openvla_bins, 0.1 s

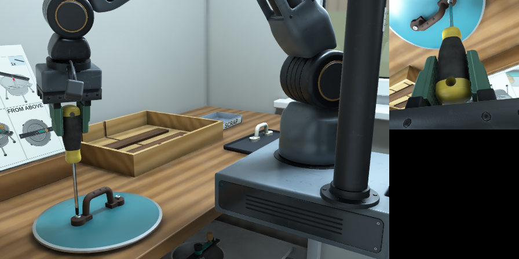R -216 -9 697, -10 92 38, -85 12 -51, 32. Base. Camera 368, -1 -97 -25

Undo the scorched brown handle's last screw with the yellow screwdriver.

128 127 128 128 158 136 59 128 128 128
